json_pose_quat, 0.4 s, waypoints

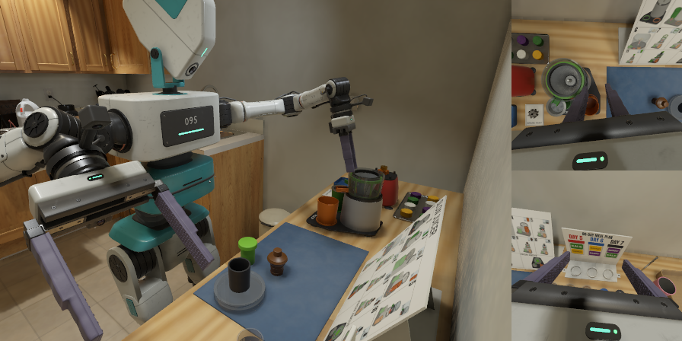R 518 -422 303, 82 -7 -57, -9 -100 0, 128. L 536 327 246, 30 -6 -95, 9 -99 9, 42. Base. Camera 750 -573 531, -52 79 -33, 83 55 1
{"right": {"position": [0.518, -0.422, 0.303], "rotation": [0.020, 0.886, -0.040, 0.462], "gripper": 0.128}, "left": {"position": [0.536, 0.327, 0.246], "rotation": [0.037, 0.987, 0.050, 0.150], "gripper": 0.042}, "base": [0.000, 0.000, 0.000]}

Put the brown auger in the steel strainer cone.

{"left": {"position": [0.485, 0.190, 0.220], "rotation": [0.106, 0.950, -0.129, 0.264]}}
